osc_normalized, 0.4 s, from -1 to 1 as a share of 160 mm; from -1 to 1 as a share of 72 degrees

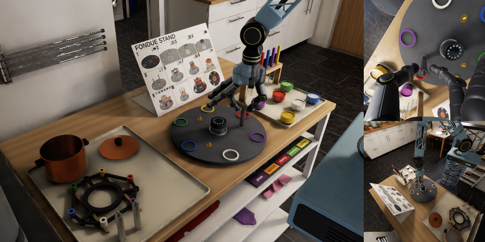R 554 -246 111, 0 1 -100, 83 56 1, 26, tips 0 -26 175, 30 125 157, 0 23 178, -30 124 157. Camera 71 637 727, 55 -61 -57, -74 -67 0

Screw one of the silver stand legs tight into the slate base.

[-0.004, -0.005, -0.001, 0.000, -0.007, 0.555, 0.67, 0.000, 0.000, 0.000, 0.000, 0.000, 0.000, 0.000, 0.000, 0.000, 0.000, 0.000, 0.000]
